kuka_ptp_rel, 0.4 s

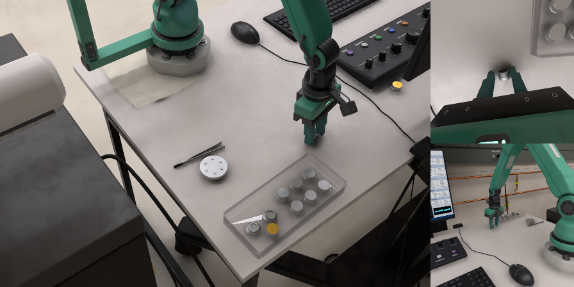R joints -12 30 116 26 0, 431 90 17, 13 3 -99, 20 -98 0, 34. Camera 834 -490 781, -52 38 -77, 59 81 1

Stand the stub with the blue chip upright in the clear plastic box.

PTP_REL {A1 -0.04, A2 7.73, A3 -14.03, A4 23.17, A5 0.06}
